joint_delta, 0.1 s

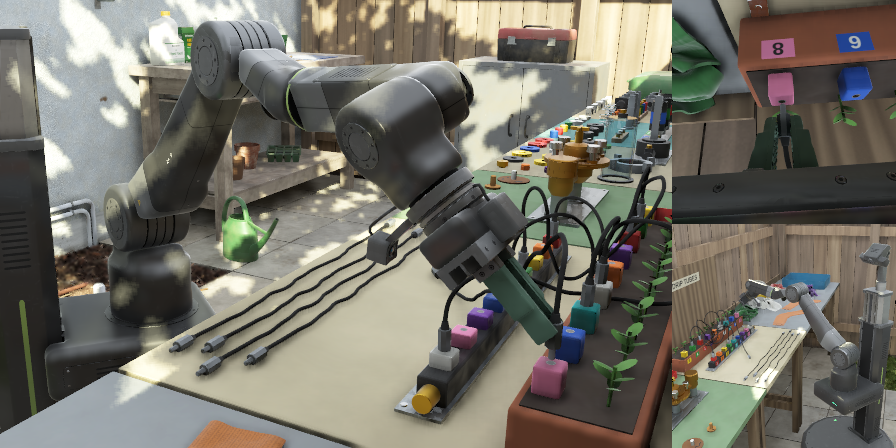R joints 75 55 29 20 54 -29, 275 -810 135, 44 -56 -71, 78 62 -1, 12. Torso joints 265. Base. Camera -136 -1300 405, 38 88 -28, 92 -39 1

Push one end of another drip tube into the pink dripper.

R500501510503490495488 B500500500
